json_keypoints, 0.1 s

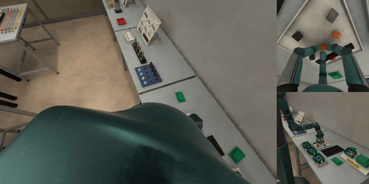R 327 -313 31, 17 2 -98, 41 91 9, 15, tips 0 -18 152, 17 10 152, -8 5 149. Base. Camera 86 26 859, 39 19 -90, 43 -90 0
{"arm": {"points": [306.1, -314.8, 149.4, 319.6, -328.6, 29.7, 334.0, -297.2, 32.8], "thumb": [0.0, -17.8, 152.5], "index": [16.8, 9.7, 152.2], "middle": [-8.4, 4.8, 149.1]}, "base": [0.0, 0.0, 0.000]}

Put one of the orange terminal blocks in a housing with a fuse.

{"arm": {"points": [306.0, -314.9, 157.8, 322.5, -322.2, 38.8, 331.0, -303.8, 40.5], "thumb": [0.0, -12.6, 150.5], "index": [10.7, 6.2, 148.7], "middle": [-8.8, 5.1, 148.8]}, "base": [-0.1, 0.0, 0.000]}
